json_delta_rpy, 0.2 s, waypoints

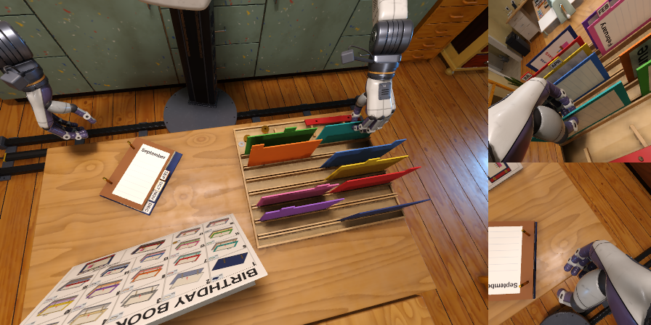R 529 -153 102, -16 59 -79, 67 -52 -53, 31, tips 15 24 124, 21 70 125, 4 70 125, -13 71 121, -27 73 109. L 413 596 128, 0 0 -100, -95 -30 0, 5, tips 16 -39 122, 21 -57 124, 4 -60 124, -13 -62 122, -27 -64 109. Base. Camera 815 269 656, -40 3 -92, -11 99 8

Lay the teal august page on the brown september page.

{"right": {"position": {"x": 0.1, "y": 0.0, "z": -0.1}, "thumb": {"thumb_x": 0.0, "thumb_y": 0.1, "thumb_z": 0.0}, "index": {"index_x": 0.0, "index_y": 0.1, "index_z": -0.1}, "little": {"little_x": 0.1, "little_y": 0.0, "little_z": 0.0}}, "left": {"position": {"x": -0.1, "y": 0.2, "z": 0.4}, "grip": 0.15, "thumb": {"thumb_x": -1.2, "thumb_y": 6.7, "thumb_z": 2.6}, "index": {"index_x": 0.0, "index_y": -4.1, "index_z": 1.0}, "middle": {"middle_x": 0.0, "middle_y": -1.8, "middle_z": 1.3}, "ring": {"ring_x": 0.0, "ring_y": 0.1, "ring_z": 0.0}, "little": {"little_x": -0.4, "little_y": 0.2, "little_z": 0.0}}}
